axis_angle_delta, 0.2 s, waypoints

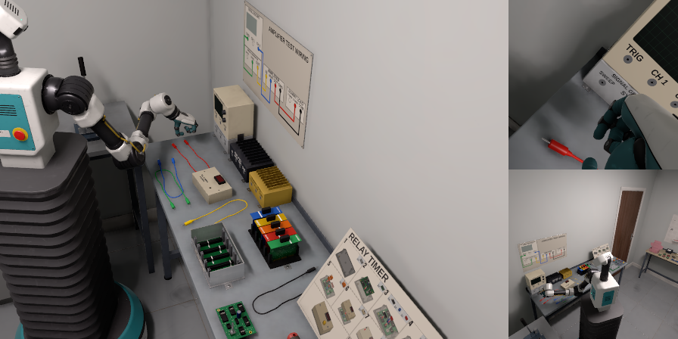R 486 -444 60, 2 -1 -100, 53 -85 2, 12, tips 17 28 107, 17 66 108, 6 43 75, -10 40 66, -22 39 60. Base. Camera -1359 -787 1207, 81 2 -58, 4 -100 3

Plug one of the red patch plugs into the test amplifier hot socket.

position: 0.3 0.7 -1.4; rotation: 0.35 0.56 -0.76 1.9; gripper: 1.2; thumb: 0.0 0.0 0.0; index: -0.1 0.0 0.0; middle: 0.0 0.0 0.0; ring: 0.0 0.0 0.0; little: 0.0 0.0 0.0
base: 0.0 0.0 0.0
